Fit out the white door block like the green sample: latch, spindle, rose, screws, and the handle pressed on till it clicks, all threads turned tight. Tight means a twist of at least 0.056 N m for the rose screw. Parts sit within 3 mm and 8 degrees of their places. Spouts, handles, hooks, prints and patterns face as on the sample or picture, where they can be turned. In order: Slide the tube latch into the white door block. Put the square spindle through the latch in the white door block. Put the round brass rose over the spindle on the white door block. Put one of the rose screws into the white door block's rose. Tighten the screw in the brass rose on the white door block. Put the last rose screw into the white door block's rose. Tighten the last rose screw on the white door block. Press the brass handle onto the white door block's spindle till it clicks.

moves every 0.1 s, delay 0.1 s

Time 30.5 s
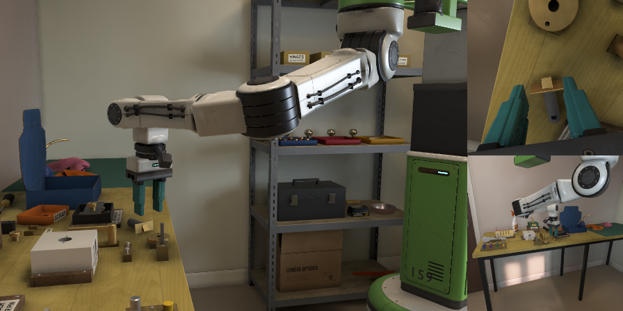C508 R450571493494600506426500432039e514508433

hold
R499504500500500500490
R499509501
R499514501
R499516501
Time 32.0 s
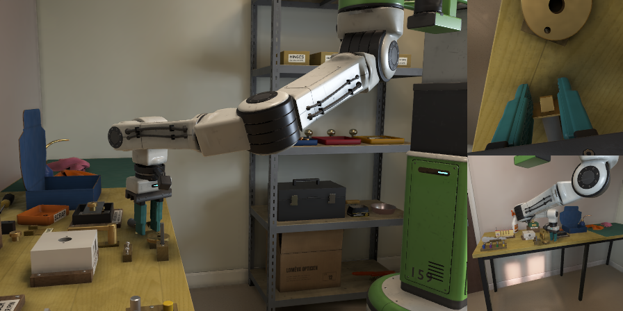C508 R449583494494600506426500432029e514515435

hold
hold
hold
hold
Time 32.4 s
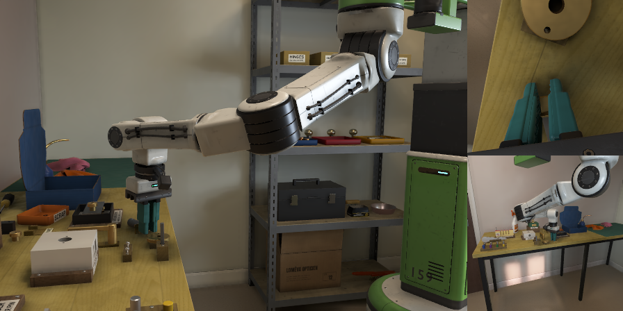C508 R449582494494600506426500432013e514515435

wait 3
R501494500
R501487500
R500476500500497500500e498487496
R499468500501493500500e497483495
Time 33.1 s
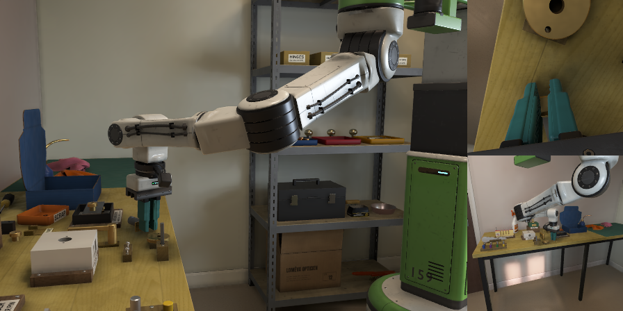C508 R450578493494600506427500431013e514512434

R499459498501488500500e498480493
R499455495500485501500e499479492
R499458488500483500500e502480490
R498467479500483500500
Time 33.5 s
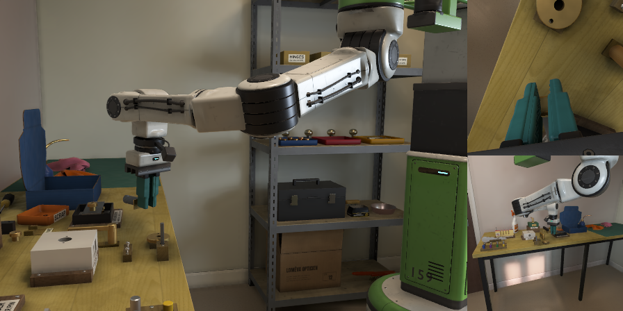C508 R449562492492600505440500420013e514504431

R496481465501483500500
R495492455501483501500
R494499448500483501500
R495500449500483501500
